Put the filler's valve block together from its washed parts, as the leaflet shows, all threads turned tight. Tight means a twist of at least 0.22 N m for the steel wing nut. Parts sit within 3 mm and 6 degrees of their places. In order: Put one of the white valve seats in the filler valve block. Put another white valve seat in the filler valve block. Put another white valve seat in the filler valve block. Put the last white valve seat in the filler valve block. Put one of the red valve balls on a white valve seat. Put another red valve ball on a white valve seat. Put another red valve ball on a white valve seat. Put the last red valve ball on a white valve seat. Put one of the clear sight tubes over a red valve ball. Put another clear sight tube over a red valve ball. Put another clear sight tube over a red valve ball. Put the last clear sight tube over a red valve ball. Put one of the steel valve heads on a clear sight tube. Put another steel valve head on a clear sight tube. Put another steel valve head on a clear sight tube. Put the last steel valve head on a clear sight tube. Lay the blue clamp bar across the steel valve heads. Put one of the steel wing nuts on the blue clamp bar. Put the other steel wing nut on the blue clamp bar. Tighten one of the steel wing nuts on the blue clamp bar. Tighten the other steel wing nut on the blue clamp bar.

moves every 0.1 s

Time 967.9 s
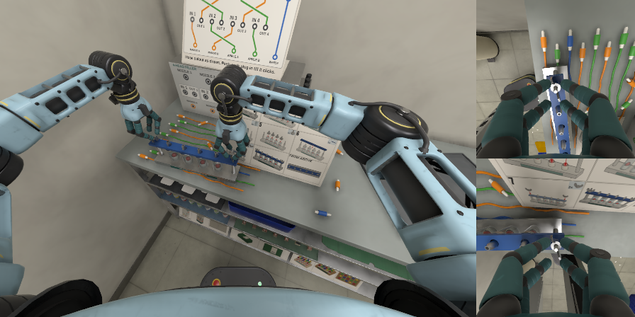C552 R497603338500600500598500480013t519485631i519514631m481514631r481486631e566553306 L423603360500600500533499595013t519515631i519486631m481486631r481515631e396551288 E500552

R501513499500466500500t500505500i500496501m500496501r500506500 L501513499500466501500t500496500i500504500m500504500r500495500
R501514499500482500500 L501514499500482501500
R501511499501497501500t500505500i500495500m500495500r500506500 L502511499500497500500t500496500i500505500m500504500r500495500
R501506499501523501500t500505500i500494500m500494500r500506500 L502506499500523500500t500496500i500505500m500504500r500495500e502500502
R501503498500548500500t500505500i500494500m500498500r500505500 L501502498500548500500t500496500i500500501m500504500r500495500e501498501
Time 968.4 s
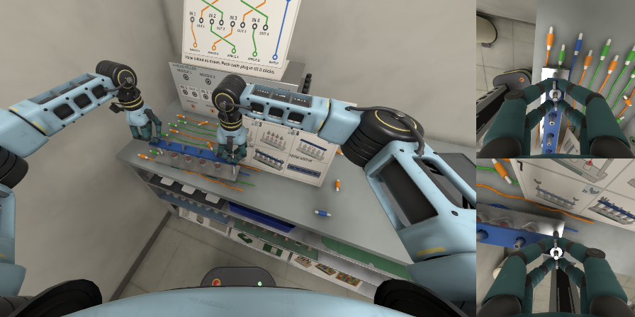C552 R497608338500600500599500485002t519491632i519509632m481510632r481493632e567556306 L423608360500600500527500596004t519509631i519490631m481491631r481509631e396553288 E500552

R501501499500564500500t500501499i500497499m500498499r500502499 L501499499500564500500t500496500i500499500m500504500r500499500
R501501499500570500500t500508496i500488494m500486493r500512494 L500500499500570500500t500496500m500502500r500501499
R501501499500572500500t500516491i500478486m500474485r500522486 L501499499500571500500t500494497i500514494m500510495r500487494
R501500499500572500500t500521488i500471480m500468479r500529480 L501499499501571500500t500488493i500526487m500521488r500475487
R501499499500571500500i500472481m500469480r500528481 L501499499501571500500t500483489i500533480m500528482r500467480
